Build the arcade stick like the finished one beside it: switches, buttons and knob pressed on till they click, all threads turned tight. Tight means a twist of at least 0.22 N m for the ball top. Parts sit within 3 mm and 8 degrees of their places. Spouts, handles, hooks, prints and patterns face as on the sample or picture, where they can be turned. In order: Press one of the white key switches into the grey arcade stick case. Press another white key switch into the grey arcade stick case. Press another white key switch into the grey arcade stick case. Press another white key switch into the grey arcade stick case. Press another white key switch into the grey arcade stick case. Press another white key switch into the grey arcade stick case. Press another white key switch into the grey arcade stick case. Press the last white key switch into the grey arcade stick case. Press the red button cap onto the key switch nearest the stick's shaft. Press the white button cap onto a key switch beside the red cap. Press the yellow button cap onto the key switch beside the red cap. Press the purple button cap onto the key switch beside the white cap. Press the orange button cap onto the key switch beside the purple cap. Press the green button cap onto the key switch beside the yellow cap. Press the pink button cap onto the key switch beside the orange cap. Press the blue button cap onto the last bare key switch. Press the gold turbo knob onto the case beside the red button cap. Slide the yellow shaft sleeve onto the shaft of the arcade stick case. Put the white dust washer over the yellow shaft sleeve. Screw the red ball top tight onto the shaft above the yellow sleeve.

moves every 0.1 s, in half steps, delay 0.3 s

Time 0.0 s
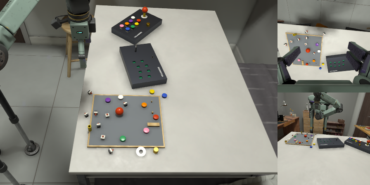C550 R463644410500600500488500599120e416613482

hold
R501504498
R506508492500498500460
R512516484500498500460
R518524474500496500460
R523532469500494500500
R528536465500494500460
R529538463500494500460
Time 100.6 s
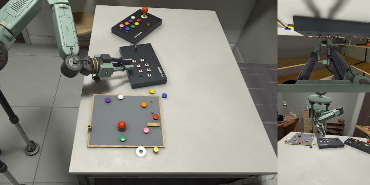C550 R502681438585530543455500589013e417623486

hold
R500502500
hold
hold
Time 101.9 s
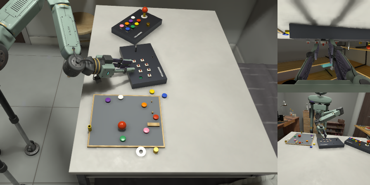C550 R502684439581542542454500589026e415622487

R500498500484500531500e488506508
R502498499482500532500e493526512
R502496501482500534500
R502498501484500533500
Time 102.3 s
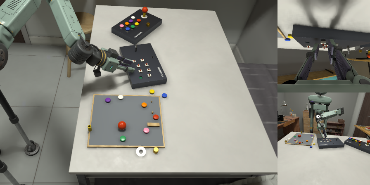C550 R502684438568564535455500589026e410623489

R504498501484500533500
R504500501482500532500
R502500501482500532500
R502498501484500533500
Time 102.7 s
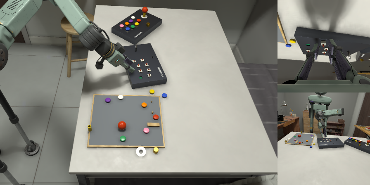C550 R503683439550583526455500589027e411624489

R504500501482500534500
R502502501482500534500
R502502501484500531500
R502500501486500531500
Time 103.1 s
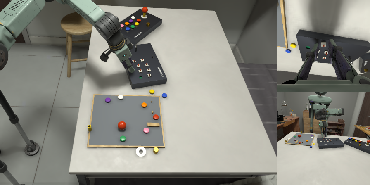C550 R504683439529595515455500589027e416626487

R502502501485500529500
R502502501487500522500
R502502501493500514500e518500489
R502500501498500507500
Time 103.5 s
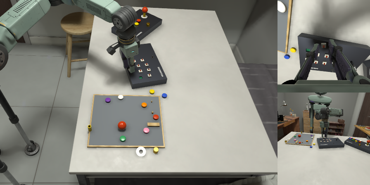C550 R504683439507600503455500589026e423628484

hold
hold
hold
R500504500
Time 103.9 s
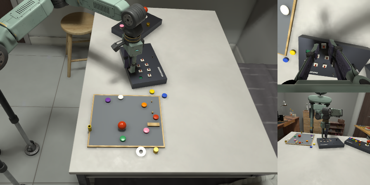C550 R504683439500600500455500589027e425629483

R500506500500498500481
R500508500
hold
hold
hold
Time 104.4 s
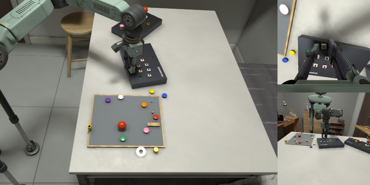C550 R504684439500600500454500589023e425629483

hold
hold
hold
R501492498500502500500
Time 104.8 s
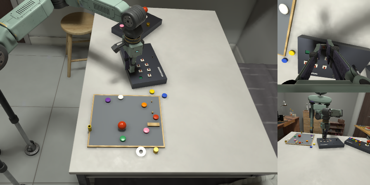C550 R504685439500600500454500589014e425629483

R507482494500504500500
R522472482500512500500
R536470472500518500500
R544482465500522500500
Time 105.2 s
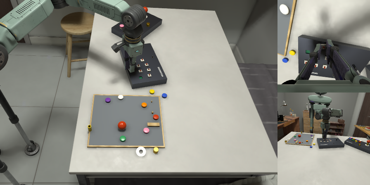C550 R505683439500600500455500589013e426628482

R544498465502522499500
R531510475502518499500
R515512488
R505508496
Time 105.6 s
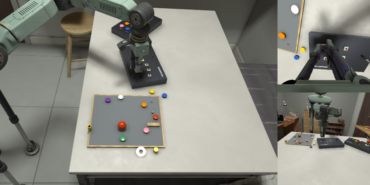C550 R513679432499600500469500595013e434628475

hold
hold
R500500500498502501500
hold
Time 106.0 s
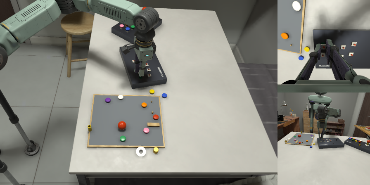C550 R515681431500600500472500596013e436629474

R500500500500500500500
hold
hold
R504510499
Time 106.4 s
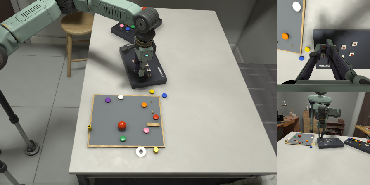C550 R515681431500600500473500596013e436629474

R506520498
R504524499
R502518499
R500510500
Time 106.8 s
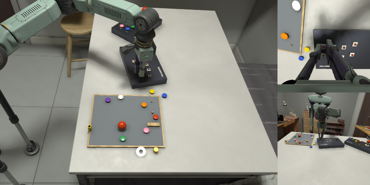C550 R516683430500600500473500596013e437630474

hold
hold
hold
R500506500
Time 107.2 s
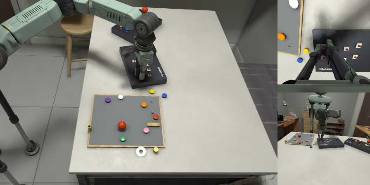C550 R516685430500600500473500596013e437631474

R500512500
R500516500
R500522500
R500528500
R500532500
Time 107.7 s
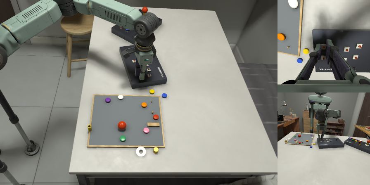C550 R516686430500600500473500596013e437631474

R500534500
hold
hold
hold
R500518500
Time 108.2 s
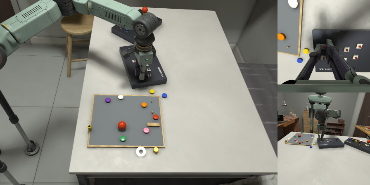C550 R516686430501600500473500596013e437632474

R500504500499502502510
R500502500499502502508
R500500500500500500500
hold
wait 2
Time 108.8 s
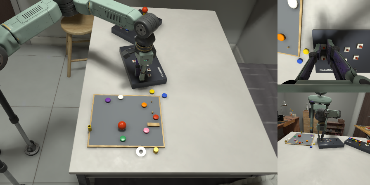C550 R516686430500600500473500596021e437632474

R500490500
R500480500500498500500
R501470498500492500500
R502468493500486500500
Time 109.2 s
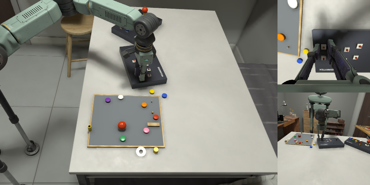C550 R516686430500600500473500596022e437631474

R503478489500476500500
R505490486500468500500
R505498486500462500500
R505500486500460500513
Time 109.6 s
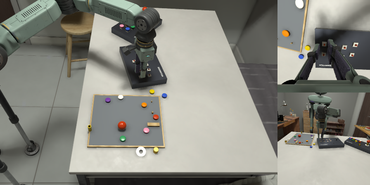C550 R516680429500600500463500593022e437628473

R505500486500460500500
R507500486500462500500
R506500484500462500500
R504500484500460500500
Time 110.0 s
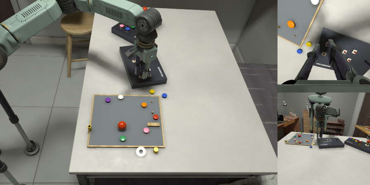C550 R517680426500600500439500579028e439627471

R504500484500460500500
R505502486500462500500
R505502486500462500500
R505500486500462500500
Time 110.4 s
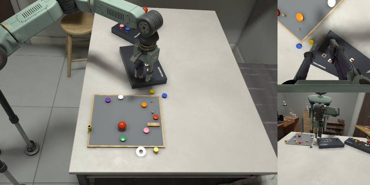C550 R518679423500600500419500559035e440625468

R506500484500460500500
R506502484500462500500
R504504484500460500500
R505504486500462500500e503488489
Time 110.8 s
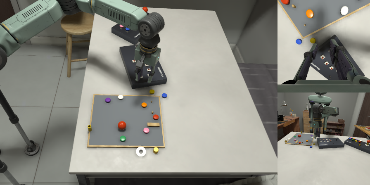C550 R519680420500600500406500534035e442624466

R505502486499462498500
R505502486499462498500
R504502484500460500500
R506504484500460500500
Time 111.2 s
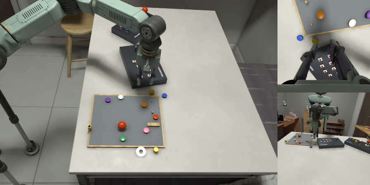C550 R520680417500600500400500507035e443622464

R506504484500462500500
R505504486500462500500
R505502486500460500500
R504502484500462500500
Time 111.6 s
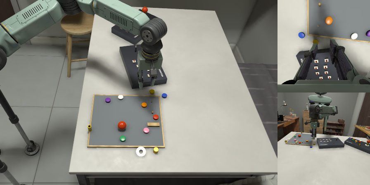C550 R521681414500600500402500479035e444621461

R504502484500462500500
R505504486500460500500
R505502486500460500500
R506502484500462500500e508508492
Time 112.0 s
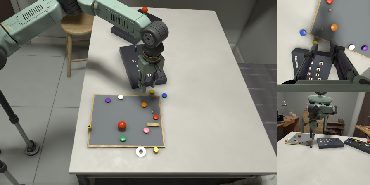C550 R522681411500600500412500452035e446620459

R506502484500462500500e509518495
R505504486500462500500e507514496
R505504486500460500500
R504504484500460500500
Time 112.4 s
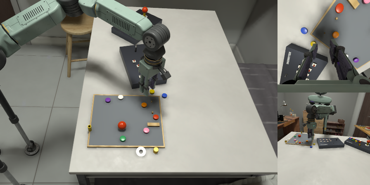C550 R523682408500600500429500430035e447622457

R506504484500460500500
R505502486500462500500
R505502486500462500500
R504502484500462500500
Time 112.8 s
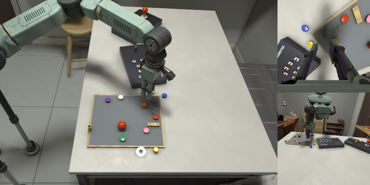C550 R524683404500600500452500412035e449622454

R504504484500462500500
R505502486499460498500
R507502486499460498500
R506502484500460500500
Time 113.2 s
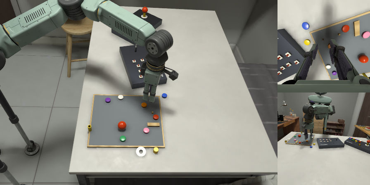C550 R525683401499600500478500402035e450621452

R504504484500462500500
R505504486500460500500
R505502486500462500500
R504502484500462500500
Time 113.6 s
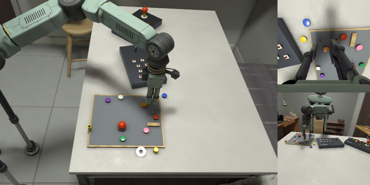C550 R526684398500600500507500400035e451620449

R504504484500462500500e510512491
R506502484500460500500e511518493
R507504486500460500500
R505502486500462500500
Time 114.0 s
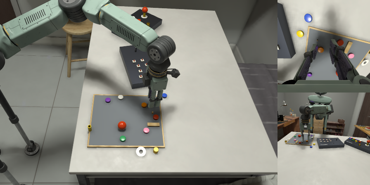C550 R527684395500600500534500406035e453620447

R504504484500462500500
R504502484500460500500
R504502484500460500500
R505502486500462500500
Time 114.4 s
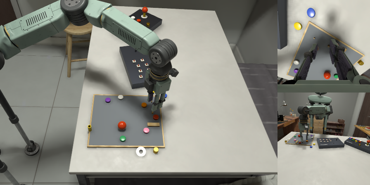C550 R528685392500600500559500419035e454621444

R507502486500462500500
R506504484500460500500
R504504484500460500500
R505502486500464500500
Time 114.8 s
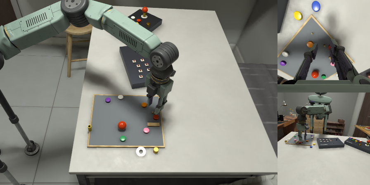C550 R529686389500600500579500439035e455621441

R504500491500478500500
R501500498500490500500
hold
hold
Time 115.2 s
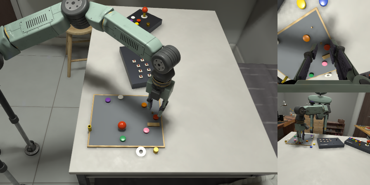C550 R530686386500600500591500459035e456621438

R502502493500486500500
R505504486500470500500
R506504484500462500500
R505502486500464500500
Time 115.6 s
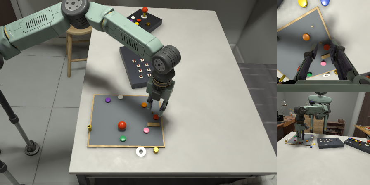C550 R530686386500600500593500464035e456621438

R504500491500474500500
R500500494500484500500
R499502498500492500500
hold
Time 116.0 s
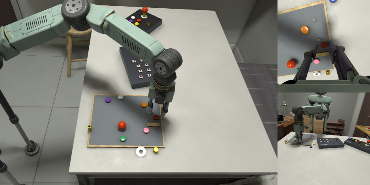C550 R531687383500600500599500487035e457620435

R500500500
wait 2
R500506500500498500500
R500512500500494500500
R498518501500492500500
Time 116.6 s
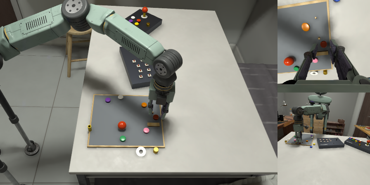C550 R531687383500600500600500491035e457620435

R498520501500492500500
R500518500
R502514499500498500479
R500508500
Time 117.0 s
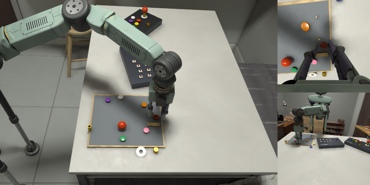C550 R531690383500600500600500495035e457621435

R500504500
hold
hold
hold
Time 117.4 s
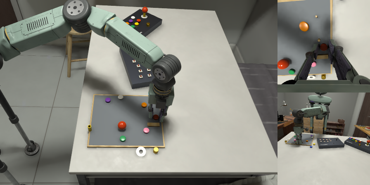C550 R531692383500600500600500496021e458622435

R500492500
R499482502500502500490
R498472507500510500500
R497470511500518500500
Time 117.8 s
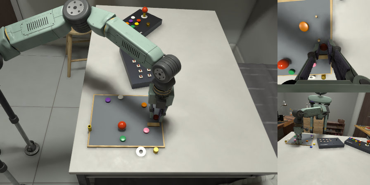C550 R531692383500600500600500496020e458622435

R498478517500528500500
R498490521500534500500
R496494524500538500500
R494496522500540500500
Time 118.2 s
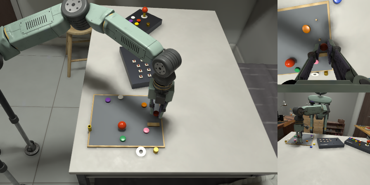C550 R531686385500600500599500484020e456620436

R494496524500540500500
R494496524500540500500
R497496526500540500500
R496496522500538500500
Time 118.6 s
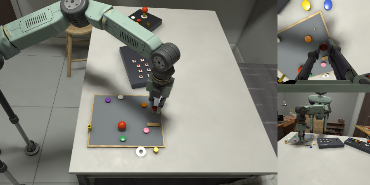C550 R529685390500600500591500458020e455620441

R496496524500538500500
R494496524500538500500
R494496524500540500500
R494496524500540500500
